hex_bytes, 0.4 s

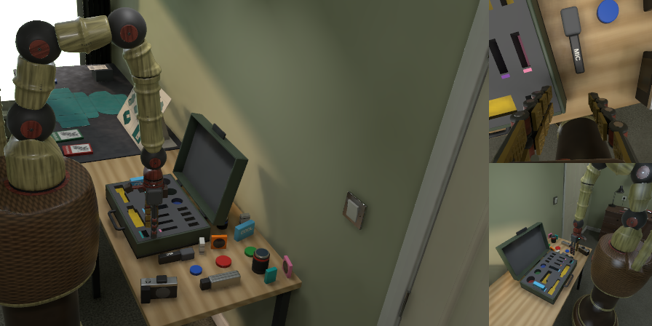R -207 1065 1418, 0 100 1, 27 1 -96, 52. Base. Camera 1209, 5 48 87, 99 -10 0

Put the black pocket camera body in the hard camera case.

815CD08387FE7FD8B49BF800800800
